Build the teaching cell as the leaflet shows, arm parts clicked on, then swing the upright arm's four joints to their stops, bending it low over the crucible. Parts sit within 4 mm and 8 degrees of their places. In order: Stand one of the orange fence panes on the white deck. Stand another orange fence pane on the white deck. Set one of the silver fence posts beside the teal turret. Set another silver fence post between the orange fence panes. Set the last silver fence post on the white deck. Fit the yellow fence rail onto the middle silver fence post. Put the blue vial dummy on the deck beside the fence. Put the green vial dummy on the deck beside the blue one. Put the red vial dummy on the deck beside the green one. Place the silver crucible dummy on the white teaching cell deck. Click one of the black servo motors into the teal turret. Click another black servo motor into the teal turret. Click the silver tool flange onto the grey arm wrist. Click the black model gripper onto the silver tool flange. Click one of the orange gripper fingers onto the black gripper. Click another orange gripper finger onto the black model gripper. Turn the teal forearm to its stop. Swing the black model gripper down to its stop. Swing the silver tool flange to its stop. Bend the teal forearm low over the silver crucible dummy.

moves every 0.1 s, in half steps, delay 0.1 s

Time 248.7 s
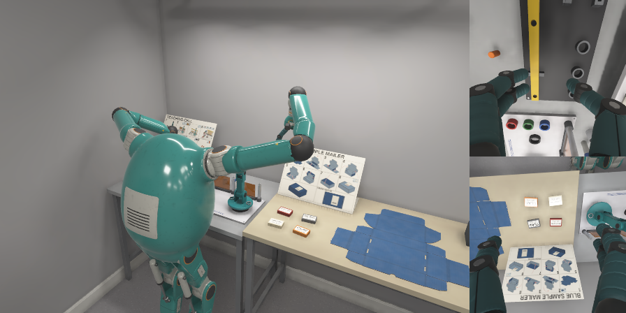C523 R570633586499600499413500550126t500425646i512574647m488574647e564606519 L409717709497600501550501587052t500535645i512466647m488467646e351625679

L426530511
L445530508
L464530507501500498500
L479532504
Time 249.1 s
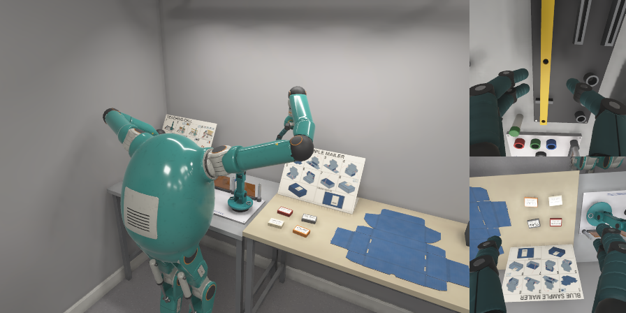C523 R570633586499600499413500550126t500425646i512574647m488574647e564606519 L392724711498600501550500586052t500535645i512466647m488467646e342625673

L490530503e509504507
L499518502e509502507
hold
L500502497
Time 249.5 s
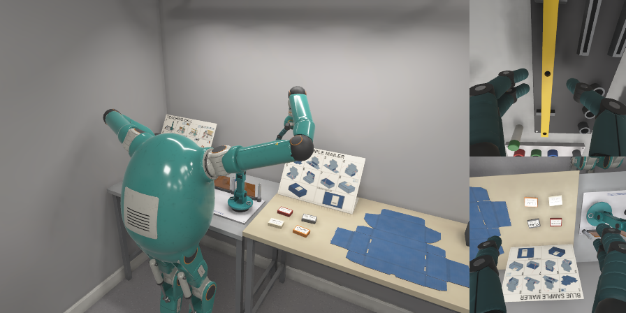C523 R570633586499600499413500550126t500425646i512574647m488574647e564606519 L390729712498600502550499586052t500535645i512466647m488467646e343626674

hold
L500502500t500496501i500504500m500504501
L500514500i500505500
L500526500497500500500t500495500i500505500m500505500
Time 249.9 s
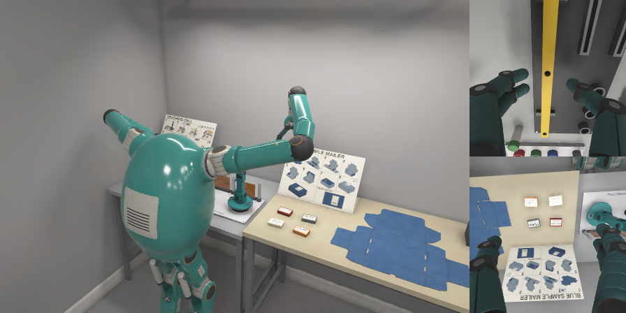C523 R570632586499600499413500550126t500425646i512574647m488574647e564606519 L390729712498600502550499586049t500533646i512467647m488468647e343627674

L500534500t500494500i500505500m500505500
L502536501t500494500i500505500m500506500
L500532500t500495500i500505500m500505500
L500522500t500494500i500505500m500505500
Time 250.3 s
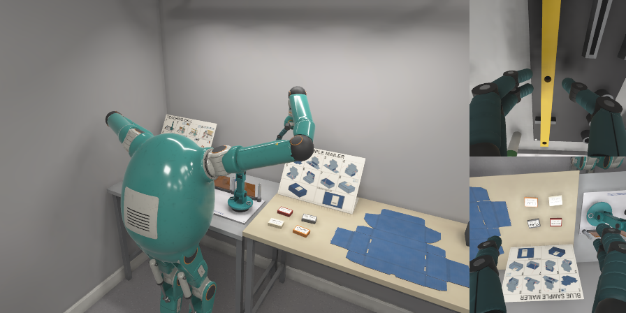C523 R570633586499600499413500550126t500425646i512574647m488574647e564606519 L390736712498600501550500586036t500527646i512473647m488474647e346631676

L500512500t500494500i500505500m500505500
Lt500494500i500505500m500505500
Lt500494500i500505500m500505500
Lt500494500i500505500m500505500
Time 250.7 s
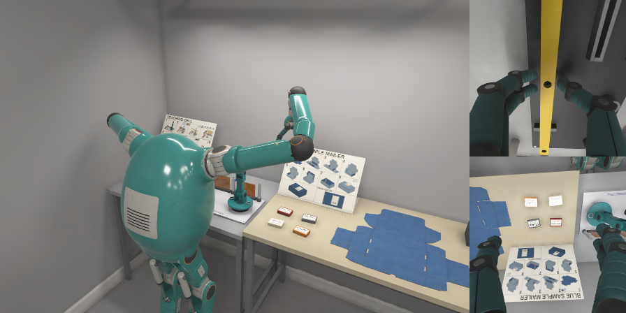C523 R570632586499600499413500550126t500425646i512574647m488574647e564606519 L390738712498600501550500586024t500520646i512479647m488480647e346632676

Lt500494500i500505500m500505500
Lt500497500i500505500m500505500
L500496500t500498499i500501499m500502499
L503480500t500490496i500507497m500507497
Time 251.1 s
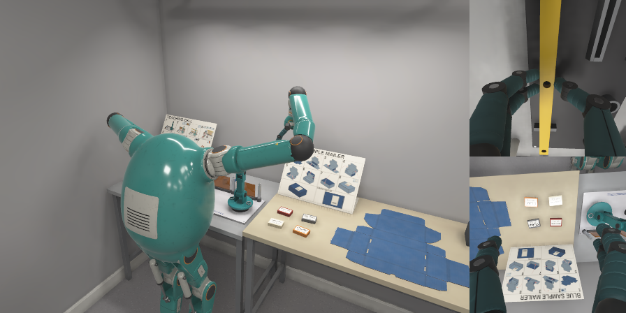C523 R570633586499600499413500550126t500425646i512574647m488574647e564606519 L390738712498600501550500586017t500517646i512482647m488483647e346632676

L508462499t500482492i500512495m500513495
L526454492t500477489i500517494m500517494
L544454486t500479489m500517493
L567456479i500517494
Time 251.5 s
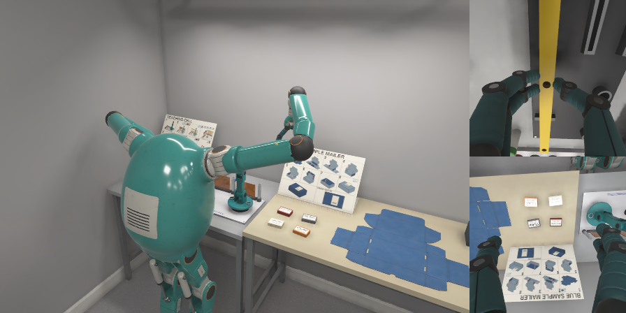C523 R570632586499600499413500550126t500425646i512574647m488574647e564606519 L392732711498600501550500586015t500515645i512483646m488483647e345629676

L585458475t500480490
L594462474i500517493
L595464472e555496530
L596466471499500502500
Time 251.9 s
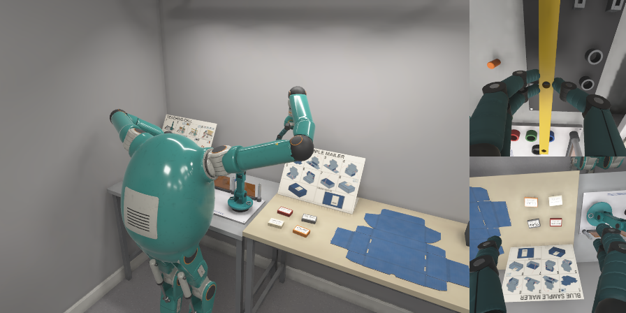C523 R570633586499600499413500550126t500425646i512574647m488574647e564606519 L412722706498600501550500587014t500514645i512483647m488483647e354627681

L598466472
L596466471
L595466472
L595466472
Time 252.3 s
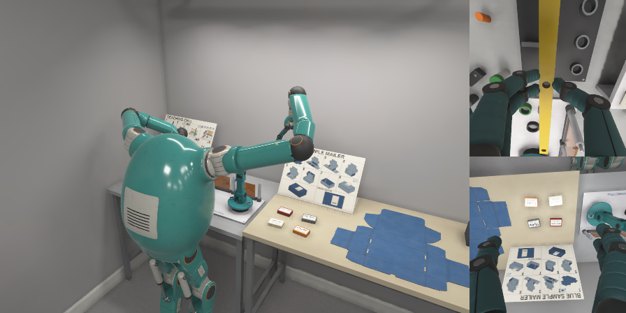C523 R570633586499600499413500550126t500425646i512574647m488574647e564606519 L433715700498600501550500587014t500514645i512483647m488483647e369628687

L596466473e582492518
L598468472
L598470472
L599474470
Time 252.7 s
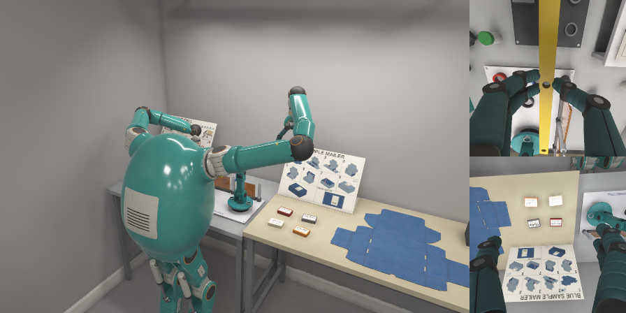C523 R570633586499600499413500550126t500425646i512574647m488574647e564606519 L454708694498600501550500587014t500514645i512483647m488483647e387627690

L599478470
L599484470
L600488472
L603490471500500500500
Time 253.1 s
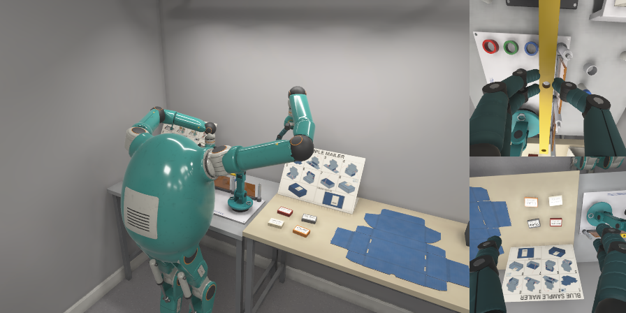C523 R570632586499600499413500550126t500425646i512574647m488574647e564606519 L476704688498600501550500587014t500514645i512483647m488483647e407628689

L599494470
L589500473498500499500
L578504477
L562512482
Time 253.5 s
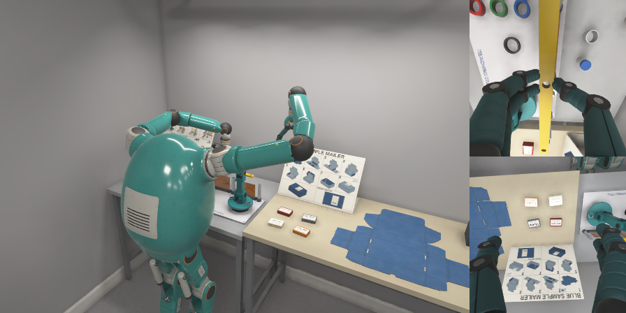C523 R570633586499600499413500550126t500425646i512574647m488574647e564606519 L494703683498600500550501587014t500514645i512483647m488483647e423629685

L545520487
L525526494
L510528497500500500500
L500518500
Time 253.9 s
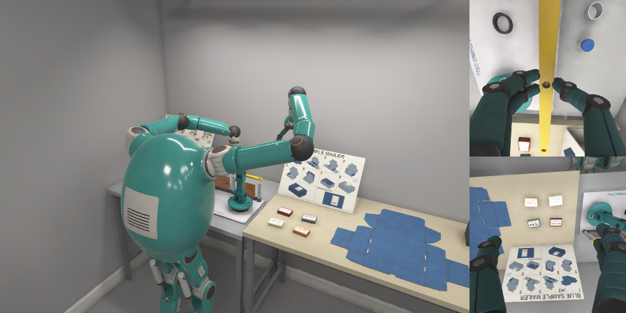C523 R570633586499600499413500550126t500425646i512574647m488574647e564606519 L505707680498600500550501587014t500514645i512483647m488483647e433634679

L500506500
hold
L500500500
hold
L499504502497500500500
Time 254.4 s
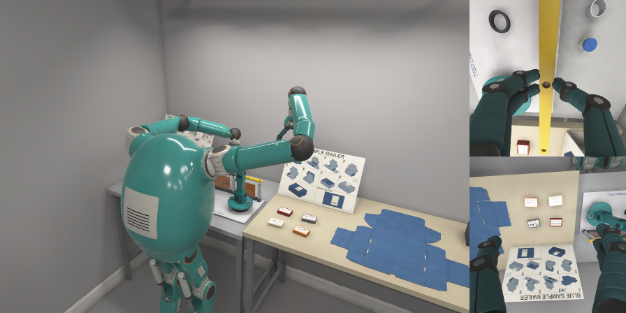C523 R570633586499600499413500550126t500425646i512574647m488574647e564606519 L505709680498600500550501587014t500514645i512483647m488483647e433635679

L500506503493500499500
L500510503t500481491m500518492
L500514500
L500516497
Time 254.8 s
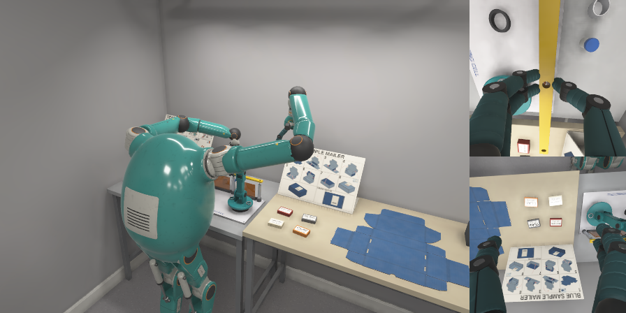C523 R570633586499600499413500550126t500425646i512574647m488574647e564606519 L505711681498600497550504587014t500514645i512483647m488483647e433637679

L500514500
L502514501
L500514500
hold
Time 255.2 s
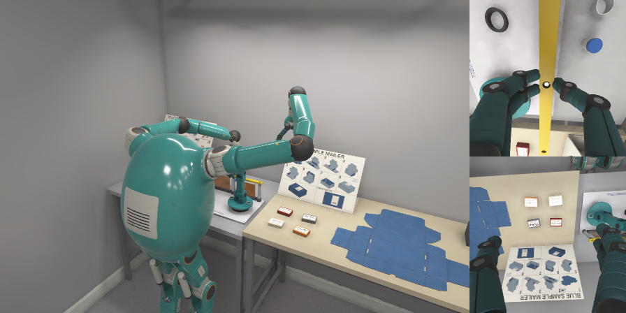C523 R570633586499600499413500550126t500425646i512574647m488574647e564606519 L505714681498600497550504587014t500514645i512483646m488483646e434638679

L500502500
hold
hold
Lt500485494i500513495m500514495
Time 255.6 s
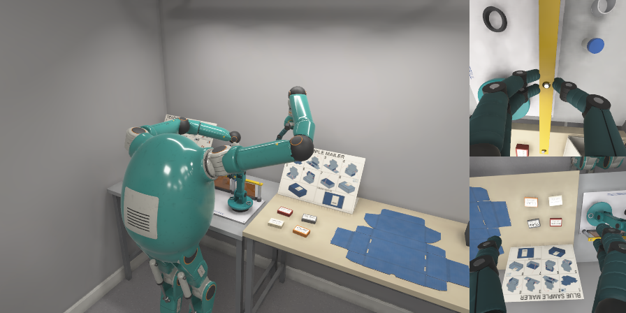C523 R570633586499600499413500550126t500425646i512574647m488574647e564606519 L505715681498600497550504587014t500514645i512483646m488483646e434638679

Lt500495498i500505498m500505498
L500498500t500501500i500499500m500499500
L500492500t500502500i500498500m500498500
L500476500t500503500i500497500m500497500
L499458504500498497500t500503500i500496500m500496500
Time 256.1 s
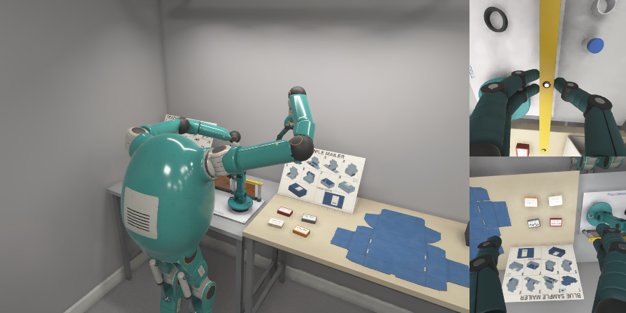C523 R570633586499600499413500550126t500425646i512574647m488574647e564606519 L505714681498600497550504587019t500517646i512481647m488481647e434638679

L498452522499492494500t500513500i500489500m500489500
L500458543499486492500t500518500i500485500m500485500
L500488571499482489500i500488500
L500520591500478487500
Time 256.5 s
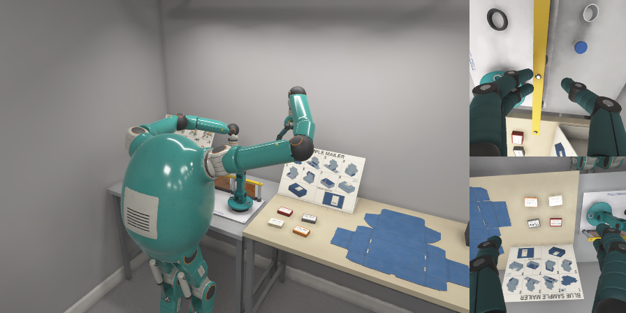C523 R570632586499600499413500550126t500425646i512574647m488574647e564606519 L505705689504600497542501591048t500533646i512468647m488468647e430634681

L499548583500478487500
L501558564500482487500
L501558538500486490500
L500552520501488493500
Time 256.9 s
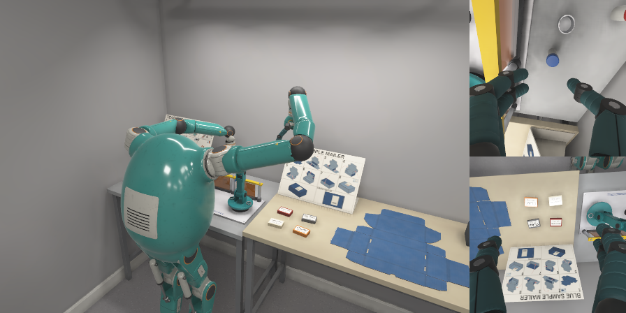C523 R570633586499600499413500550126t500425646i512574647m488574647e564606519 L504716704513599497529499596054t500536646i512466647m488465647e428642682

L499544507501492496500
L499536502
L500520500
hold
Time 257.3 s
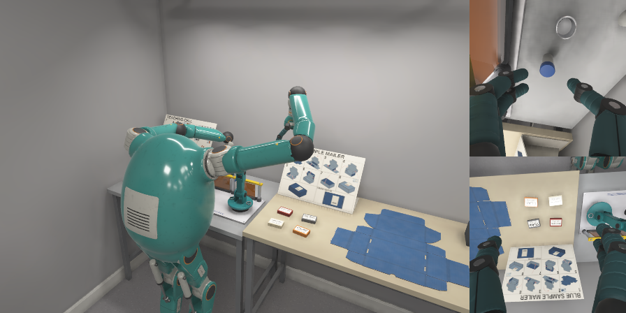C523 R570632586499600499413500550126t500425646i512574647m488574647e564606519 L504723705515599498526498597054t500536646i512465647m488465647e428646681

hold
hold
L500512503501500498500t500495500i500505500m500505500
L500524503
L499532502t500495500i500505500m500505500
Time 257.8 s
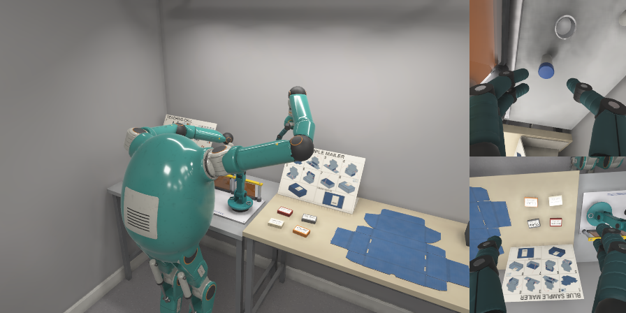C523 R570633586499600499413500550126t500425646i512574647m488574647e564606519 L504726705516599498526497597048t500533646i512468647m488468647e428648681

L502532501t500495500i500505500m500505500
L502528501t500495500i500505500m500505500
L500520500t500495500i500505500m500505500
L498512499t500495500i500505500m500506500
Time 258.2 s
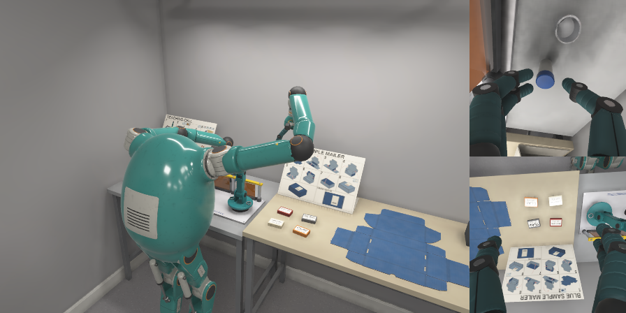C523 R570633586499600499413500550126t500425646i512574647m488574647e564606519 L505731705516599498526497597038t500528646i512473647m488473647e429651680

Lt500495500i500505500m500505500
Lt500495500i500505500m500505500
Lt500495500i500505500m500506500
Lt500495500i500505500m500505500
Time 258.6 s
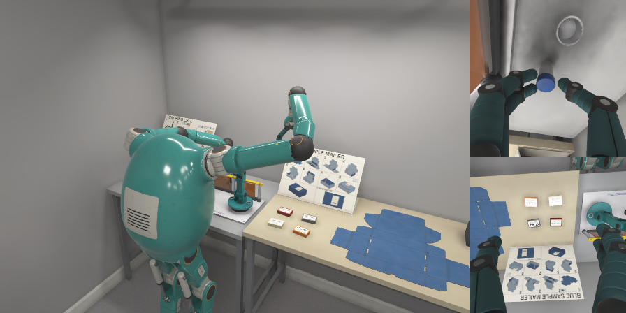C523 R570632586499600499413500550126t500425646i512574647m488574647e564606519 L504732705516599499526497596025t500522646i512479647m488479647e429652679

Lt500495500i500505500m500506500
L500496500t500499500i500505500m500501500
L500480500500498500500t500499499i500501499m500502499
L498460499t500494498i500503499m500505498
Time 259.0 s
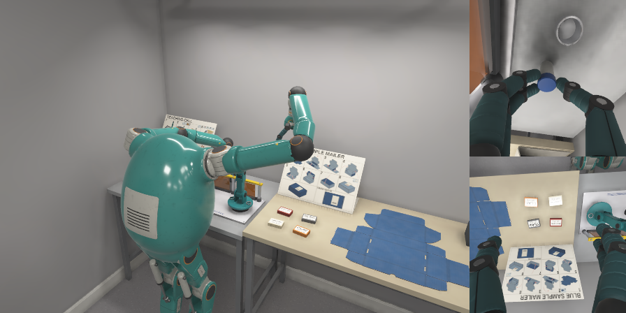C523 R570633586499600499413500550126t500425646i512574647m488574647e564606519 L504731705516599499526497597021t500520646i512483647m488481647e429651680

L489444494500496500500t500490496i500505497m500507497
L479432491497494500500t500491497i500505498
L465420486497492500500i500506498e450440529
L455412480499492502500t500492497m500507498
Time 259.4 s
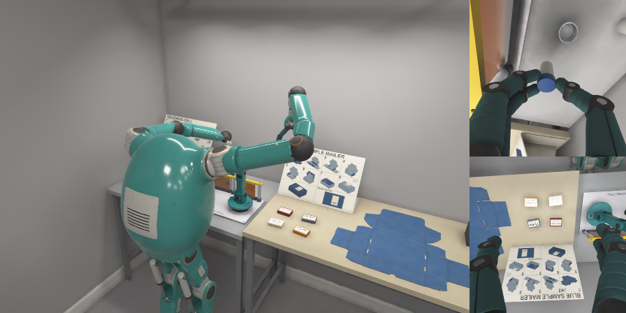C523 R570633586499600499413500550126t500425646i512574647m488574647e564606519 L500717703516599499521498598019t500518645i512483646m488482646e421641685

L448410475499492502500t500491497i500506498m500508498
L444414474497490500500t500490497i500507498
L432428470497490500500t500489496m500509497
L421450464496490502500
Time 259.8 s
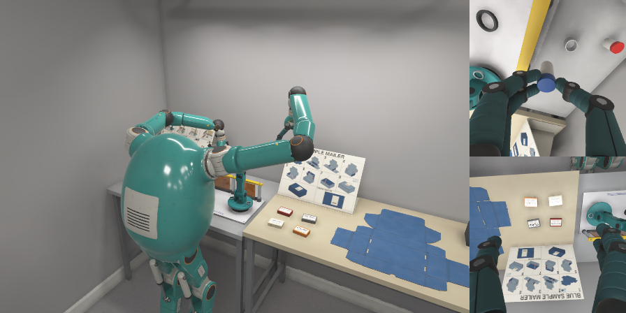C523 R570633586499600499413500550126t500425646i512574647m488574647e564606519 L488699697516599499514498599018t500518645i512483646m488482647e406628689

L415488459496490502500i500508498
L415524459497490500500
L418554462499492502500
L427566466497492500500
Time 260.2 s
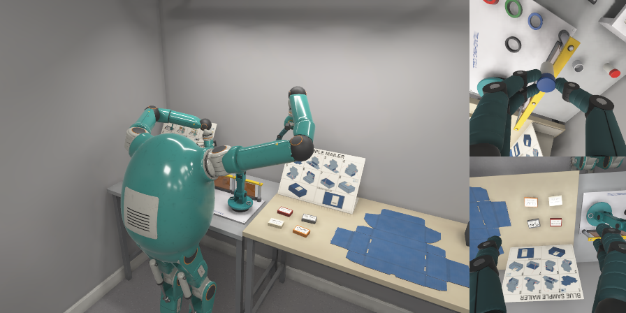C523 R570633586499600499413500550126t500425646i512574647m488574647e564606519 L470702688516599499507500600018t500518645i512483647m488482647e388627690

L441570472497492500500
L453568479497492500500e471522498
L468560486499492502500
L482548491499494502500
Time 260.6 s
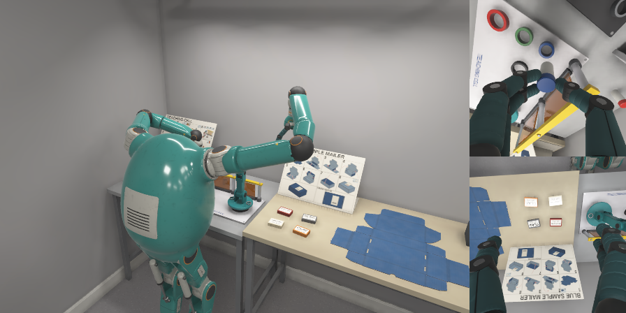C523 R570632586499600499413500550126t500425646i512574647m488574647e564606519 L460716683516599499501501600018t500518645i512483647m488482647e381632690

L491540495
L496532499
L498520499
hold
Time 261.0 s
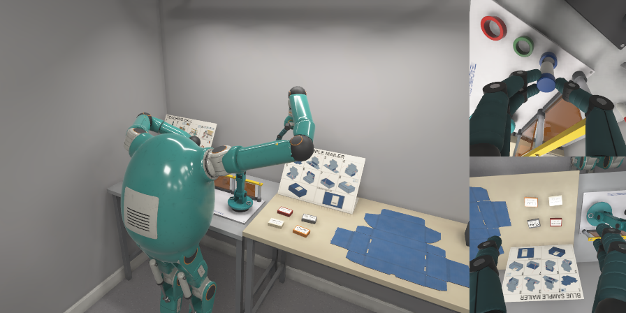C523 R570632586499600499413500550126t500425646i512574647m488574647e564606519 L458723683515599498500502600018t500518645i512483647m488482647e381636690

hold
hold
L502504501502500504500
L503508502504500508500
L502512501505500506500
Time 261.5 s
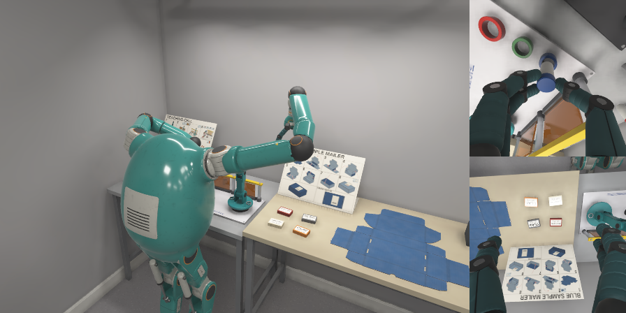C523 R570632586499600499413500550126t500425646i512574647m488574647e564606519 L458724683513599500500500600018t500518645i512483647m488482647e383636690

L500516500
L498518499
L500518500
L500518500
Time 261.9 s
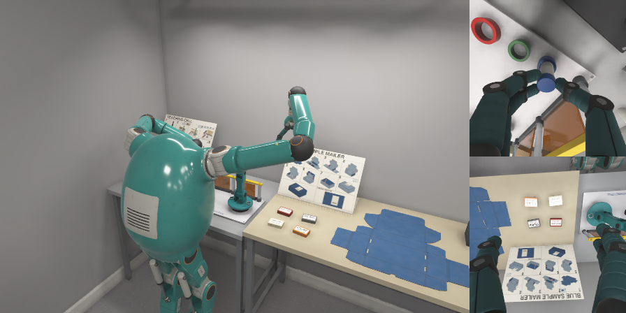C523 R570632586499600499413500550126t500425646i512574647m488574647e564606519 L458727683512599501500499600018t500518645i512483647m488482647e384638690

L500516500
L500510500
hold
hold
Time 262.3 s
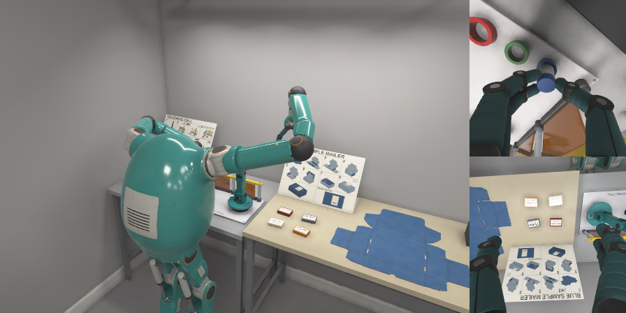C523 R570632586499600499413500550126t500425646i512574647m488574647e564606519 L458730683512599501500499600018t500518645i512483647m488482647e385640690

L500500500t500495499i500504499m500505499
L500498500t500499500i500501500m500501500
L500496500t500501500i500498500m500498500
L502492501t500502500i500497500m500497500
L502478501t500504500i500496500m500496500
L497462500499500502500t500508500i500491500m500492500
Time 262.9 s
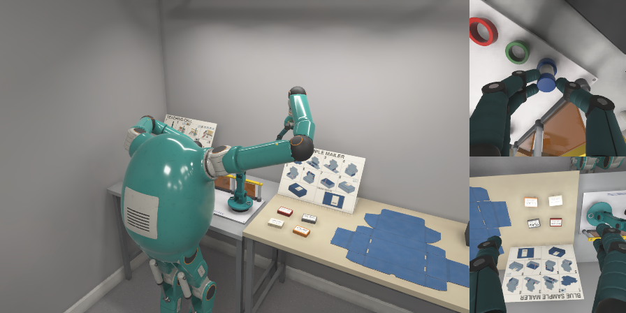C523 R570633586499600499413500550126t500425646i512574647m488574647e564606519 L458728683512599501500499600023t500520646i512481647m488480647e384639690

L482456497499500504500t500515500i500485500m500486500
L463458489501500506500
L438468482501500506500
L416478478499500507500e437466487
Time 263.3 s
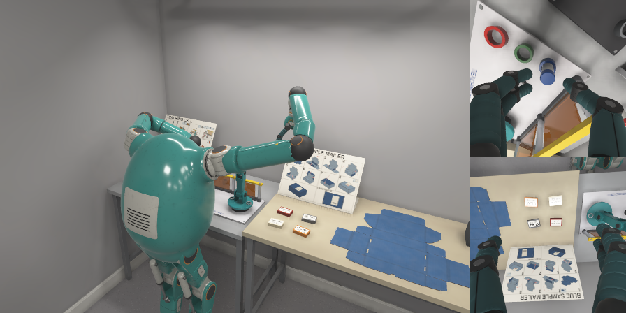C523 R570633586499600499413500550126t500425646i512574647m488574647e564606519 L453719682509600501500499600050t500534646i512467647m488467647e378632689

L406488478500500510500
L406492478500500510500
L413500478500500510500
L426506481499500507500
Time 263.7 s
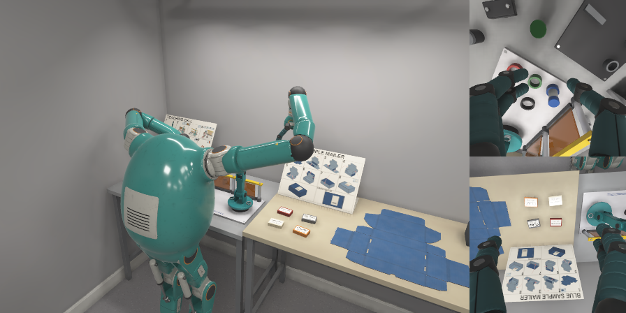C523 R570633586499600499413500550126t500425646i512574647m488574647e564606519 L435717677504600501500499600053t500536646i512466647m488465647e366628686

L445514486501500506500
L462520491501500506500
L479526494
L491526498
